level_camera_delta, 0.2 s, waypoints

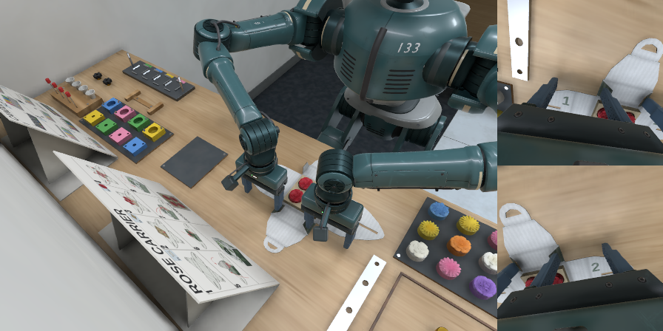R -25 635 440, -2 100 2, -80 -3 60, 80. L 117 634 333, 3 100 -3, -80 4 60, 81. Base. Camera 659, -7 76 65, 100 9 0

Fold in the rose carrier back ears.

R502505498500500500501 L496506502 B500500500
